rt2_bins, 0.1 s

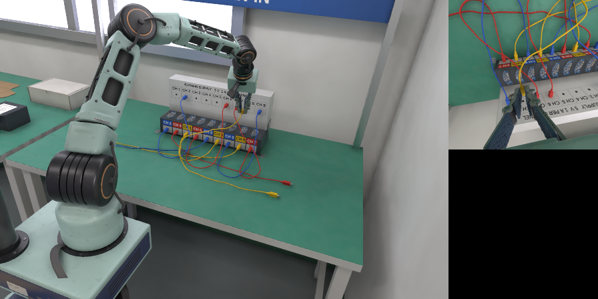R 713 -138 186, 49 7 -87, -14 99 1, 11. Base. Camera -407 -434 674, 82 26 -50, 34 -94 6

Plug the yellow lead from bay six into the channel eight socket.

0 134 128 125 129 128 120 255 128 128 128
